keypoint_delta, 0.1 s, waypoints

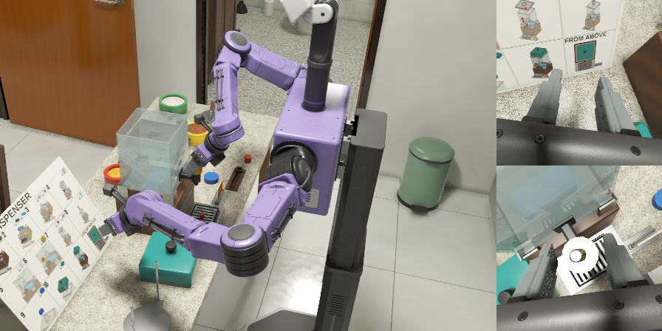R -106 982 1385, -44 84 31, 58 0 81, 54. L -323 1049 1181, -55 71 44, 62 -1 78, 40. Base. Camera 1206, 3 57 82, 100 -5 0

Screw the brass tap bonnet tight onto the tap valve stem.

R510500523506499443454499466 L501500501498500500499501499 B500500500
